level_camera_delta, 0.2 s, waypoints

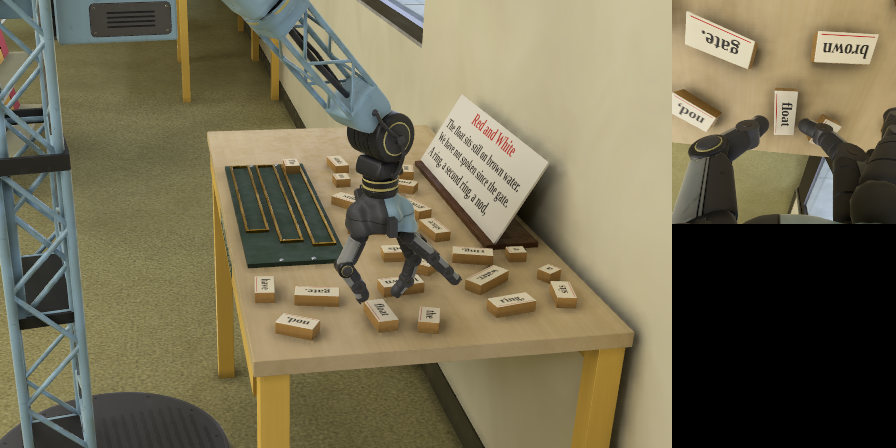R 91 688 1402, 4 100 2, 96 -4 29, 40, tips 0 -33 176, 30 125 157, 0 30 178, -30 125 157. Base. Camera 754, 1 38 93, 100 -2 0

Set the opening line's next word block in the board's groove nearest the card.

R500500501t500500500i500500501m500499500r500499501 B500500500
